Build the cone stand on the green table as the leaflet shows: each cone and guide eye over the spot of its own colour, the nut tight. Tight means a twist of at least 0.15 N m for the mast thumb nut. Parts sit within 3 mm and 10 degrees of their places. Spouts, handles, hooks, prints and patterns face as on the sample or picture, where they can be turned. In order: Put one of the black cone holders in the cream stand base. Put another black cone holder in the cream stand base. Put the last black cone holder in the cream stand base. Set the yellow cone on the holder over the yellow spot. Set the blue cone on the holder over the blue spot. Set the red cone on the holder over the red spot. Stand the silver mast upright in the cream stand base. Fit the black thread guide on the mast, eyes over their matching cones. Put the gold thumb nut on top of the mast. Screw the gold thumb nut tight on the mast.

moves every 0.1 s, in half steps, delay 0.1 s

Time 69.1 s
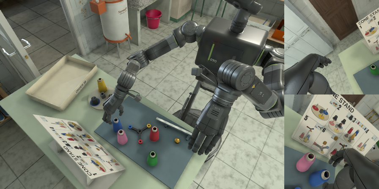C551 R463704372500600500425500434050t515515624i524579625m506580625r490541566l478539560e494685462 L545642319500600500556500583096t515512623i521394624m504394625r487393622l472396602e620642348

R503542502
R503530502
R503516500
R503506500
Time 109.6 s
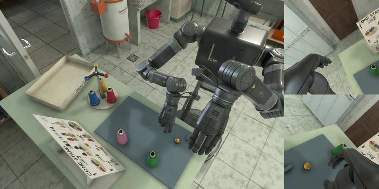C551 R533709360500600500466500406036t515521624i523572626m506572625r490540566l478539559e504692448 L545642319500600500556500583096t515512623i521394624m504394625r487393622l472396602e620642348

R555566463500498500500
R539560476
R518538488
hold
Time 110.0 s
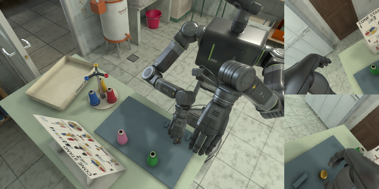C551 R543721354500600500467500406036t515521624i523572626m506572625r490540566l478539559e513699441 L546642319500600500556500583096t515512623i521394624m504394625r487393622l472396602e620642348

hold
hold
hold
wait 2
R500498503
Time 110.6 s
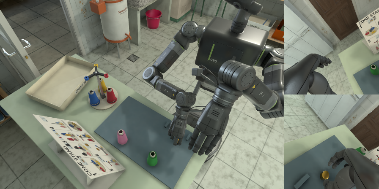C551 R543723353500600500467500406036t515521624i523572626m506572625r490540566l478539559e513700441 L546642319500600500556500583096t515512623i521394624m504394625r487393622l472396602e620642348

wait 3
R500510503
R500524503
R500530503
R499526502
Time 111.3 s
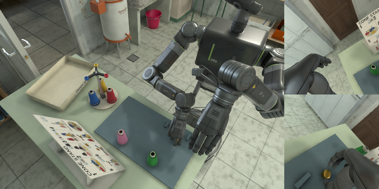C551 R543726353500600500467500406036t515521624i523572626m506572625r490540566l478539559e514701443 L546642319500600500556500583096t515512623i521394624m504394625r487393622l472396602e620642348

R499518502
R502512501
hold
R502500501
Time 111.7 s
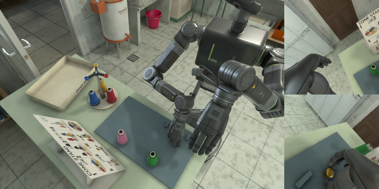C551 R543730353500600500467500406036t515521624i523572626m506572625r490540566l478539559e514702444 L546642319500600500556500583096t515512623i521394624m504394625r487393622l472396602e620642348

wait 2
Rt500504501i500494500m500495500
hold
Rt500505500i500494500m500495500
Rt500506500i500494500m500495500
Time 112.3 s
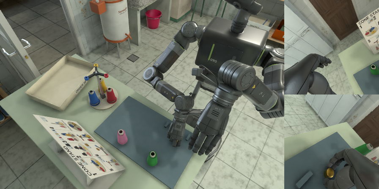C551 R543730353500600500467500406028t515524625i523567626m506568625r490540566l478539559e514702444 L546642319500600500556500583096t515512623i521394624m504394625r487393622l472396602e620642348

Rt500506500i500494500m500495500
Rt500505500i500494500m500495500
Rt500500499i500498500m500494500
R502496501i500499499m500494500
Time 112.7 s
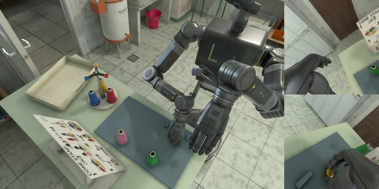C551 R543730353500600500467500406019t515528625i524562626m506563626r490540566l478539559e514702444 L546642319500600500556500583096t515512623i521394624m504394625r487393622l472396602e620642348

R502484501t500508498i500495498m500498499
R499466504t501517496i499492498m500497498r500500498l501500498
R486442512t501520495i499491498m500496497r500500497
R468424524t502517496m500494497r500500497l501500497e468466504
